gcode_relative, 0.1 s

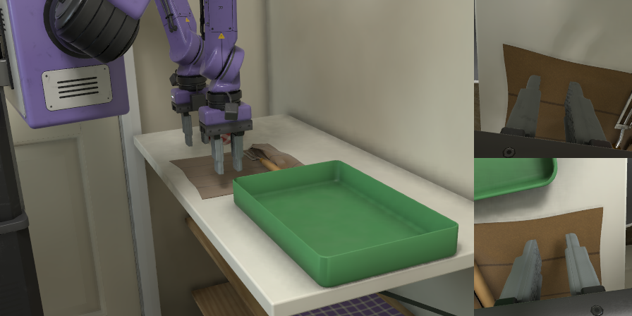R 331 -118 54, 0 0 -100, -99 14 0, 28. L 362 104 53, 0 0 -100, 99 -14 0, 29. Base. Camera -156 -1108 426, 43 85 -31, 88 -47 -5

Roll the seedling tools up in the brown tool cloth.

T1 G91 G1 X-14.3 Y2.3 Z-0.9
T2 G91 G1 X-14.6 Y2.3 Z-0.9
